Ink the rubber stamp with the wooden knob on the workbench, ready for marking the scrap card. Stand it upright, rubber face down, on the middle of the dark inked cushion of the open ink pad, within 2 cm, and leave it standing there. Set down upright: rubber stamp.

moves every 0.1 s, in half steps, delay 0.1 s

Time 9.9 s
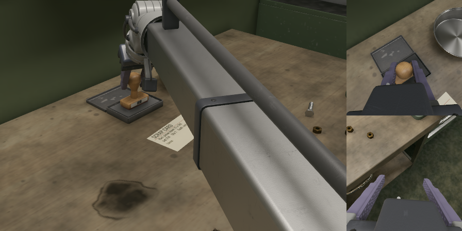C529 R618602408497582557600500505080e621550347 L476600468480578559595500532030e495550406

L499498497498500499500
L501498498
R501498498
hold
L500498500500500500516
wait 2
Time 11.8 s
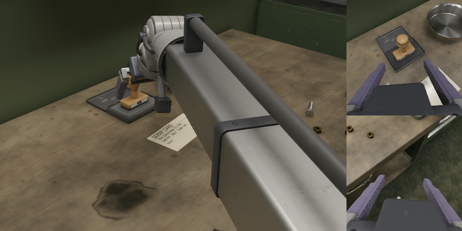C529 R618602407497582557600500505080e621550347 L482595449477571567595500533080e503550382

L511496471
L504498490500500500500
L500498500
hold
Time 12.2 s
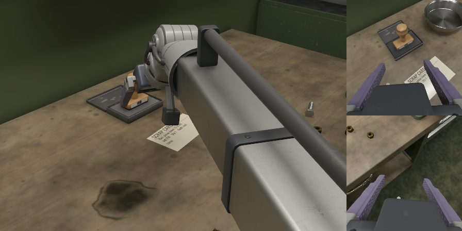C529 R618602407497582557600500505080e621550347 L485594441476570568595500533080e506550375

hold
hold
hold
hold
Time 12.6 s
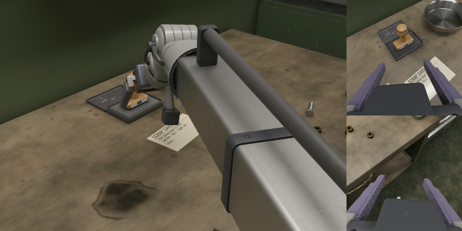C529 R618602408497582557600500505080e621550347 L485594441476570568595500533080e506550375

hold
hold
hold
hold
